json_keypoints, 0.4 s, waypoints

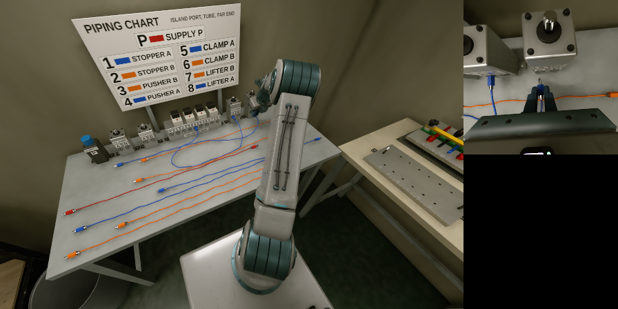R 656 -314 66, 40 1 -92, 2 -100 0, 12. Base. Head -24 49. Camera -5 118 638, 60 -27 -76, -41 -91 0
{"arm": {"points": [607.8, -314.7, 175.7, 655.7, -297.9, 65.8, 656.2, -329.8, 65.8]}, "base": [0.0, 0.0, 0.000], "head": [-0.421, 0.859]}

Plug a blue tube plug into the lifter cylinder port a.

{"arm": {"points": [613.6, -316.5, 171.0, 666.4, -305.6, 63.3, 666.7, -326.0, 63.3]}, "base": [-0.1, 0.0, 0.000]}
